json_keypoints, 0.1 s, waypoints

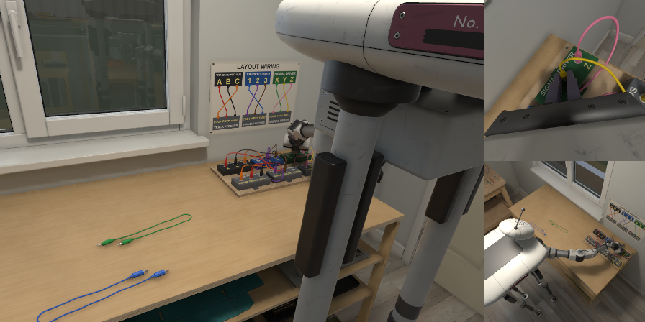R 925 -478 58, 52 -51 -69, -70 -71 -1, 11. Base. Camera -133 454 616, 78 -47 -41, -49 -87 7
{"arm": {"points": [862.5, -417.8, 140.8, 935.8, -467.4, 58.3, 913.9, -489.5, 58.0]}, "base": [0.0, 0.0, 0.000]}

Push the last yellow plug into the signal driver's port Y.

{"arm": {"points": [861.9, -416.9, 141.3, 938.3, -463.3, 58.6, 909.4, -492.4, 58.5]}, "base": [0.3, 0.0, 0.000]}
